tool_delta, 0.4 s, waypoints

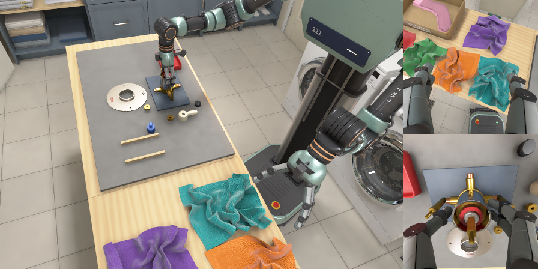R -92 838 982, 0 100 0, 36 0 -93, 62, tips 0 -42 145, 12 38 147, -12 38 147. L 241 654 326, -45 82 -36, -62 0 79, 126, tips 0 75 145, 12 -74 147, -12 -74 147. Base. Camera 933, 6 78 62, 100 -7 0

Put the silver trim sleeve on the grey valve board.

R499500504500500500476t500511499i500491499m500491499 L500500500500499500500 B500500500
